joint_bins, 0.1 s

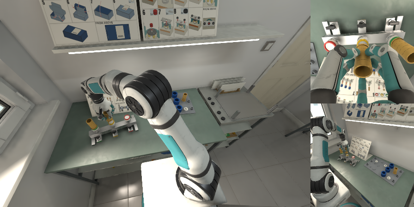R joints -43 33 86 0 61 0, 499 411 202, 0 0 -100, 73 68 0, 31, tips 0 -22 147, 22 -7 146, 14 20 147, -14 20 147, -22 -7 146. Torso joints 713. Base. Camera 18 175 817, 65 -12 -75, -18 -98 0

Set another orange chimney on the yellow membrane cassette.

128 130 128 129 126 127 26 128 128 128 128 128 128 128 128 128 128 128 128 128 128 128 128 128 128 128
